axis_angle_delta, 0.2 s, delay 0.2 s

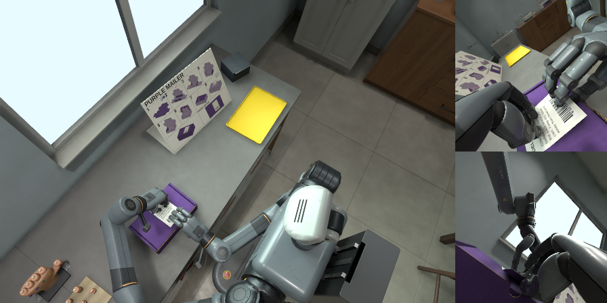R 440 107 101, 86 -9 -51, 50 -5 86, 19, tips 17 28 123, 25 64 125, 6 64 124, -14 64 121. L 517 98 92, -8 0 -100, 7 100 -1, 10, tips 17 -33 123, 25 -60 125, 6 -59 124, -14 -60 121. Camera 189 248 1232, 19 -40 -90, -83 -55 6

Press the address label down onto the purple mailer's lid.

right position: -2.4 -0.5 0.4; rotation: -0.67 0.48 0.56 0.2; gripper: 2.4; thumb: -0.1 -0.4 0.1; index: 0.0 0.0 0.0; middle: 0.0 0.0 0.0; ring: 0.0 0.0 0.0
left position: 0.1 0.1 -0.6; rotation: 0.77 0.63 0.07 0.7; gripper: 1.5; thumb: 0.0 0.0 0.1; index: 0.0 0.0 0.0; middle: 0.0 -1.1 0.5; ring: 0.0 0.0 0.0
